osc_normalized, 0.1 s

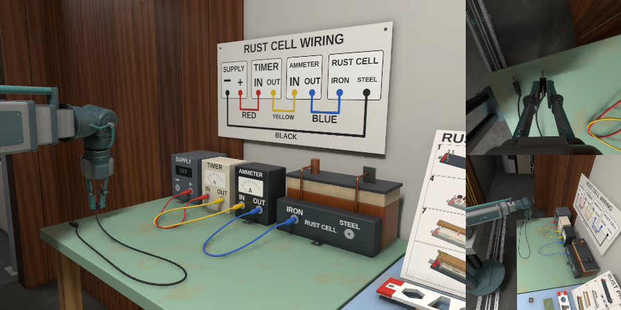R 560 250 853, 6 25 -97, 97 -24 0, 11. Camera 103 -687 1141, 71 68 -16, 69 -72 0

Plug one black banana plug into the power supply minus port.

[0.065, -0.001, 0.018, 0.001, 0.000, -0.112, 0.99]
